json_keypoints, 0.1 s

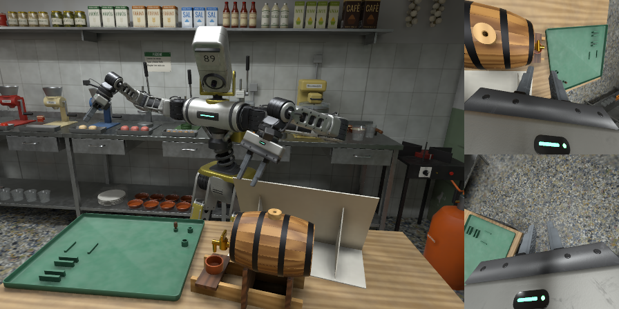R 374 -473 1167, 55 -29 -78, -47 -88 0, 23. L 425 395 1104, 39 -24 -89, 12 -94 31, 32. Base. Camera 1074 784 1403, -79 -54 -29, -57 82 2
{"right": {"points": [307.8, -438.3, 1260.6, 383.7, -454.3, 1166.5, 363.5, -492.5, 1166.6]}, "left": {"points": [378.6, 424.2, 1211.0, 428.3, 370.5, 1112.4, 422.3, 419.6, 1096.3]}, "base": [0.0, 0.0, 0.000]}

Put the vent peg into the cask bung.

{"right": {"points": [307.8, -438.7, 1260.4, 383.7, -454.7, 1166.4, 363.5, -492.8, 1166.4]}, "left": {"points": [378.3, 383.2, 1200.1, 416.8, 315.7, 1105.0, 411.2, 363.0, 1083.6]}, "base": [0.1, 0.1, 0.000]}
